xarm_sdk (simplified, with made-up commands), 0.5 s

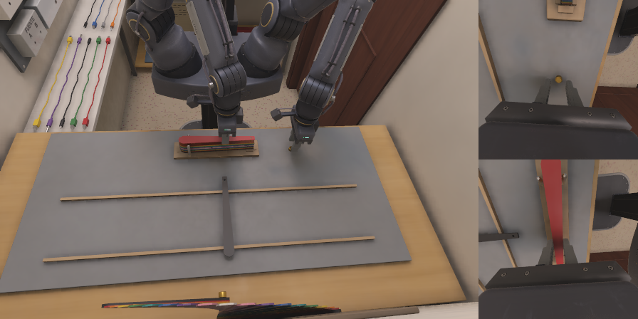R 382 8 905, 0 0 -100, -100 -1 0, 19. L 390 228 870, 0 0 -100, -100 5 0, 30. Base. Camera 857 -36 1552, -52 10 -85, 8 99 7
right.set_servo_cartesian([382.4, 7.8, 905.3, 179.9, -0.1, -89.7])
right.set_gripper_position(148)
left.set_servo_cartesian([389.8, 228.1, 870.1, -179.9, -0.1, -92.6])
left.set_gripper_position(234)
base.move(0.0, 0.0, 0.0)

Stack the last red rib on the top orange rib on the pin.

right.set_servo_cartesian([382.3, 7.4, 891.4, 179.9, -0.1, -89.7])
right.set_gripper_position(102)
base.move(0.0, 0.2, 0.0)
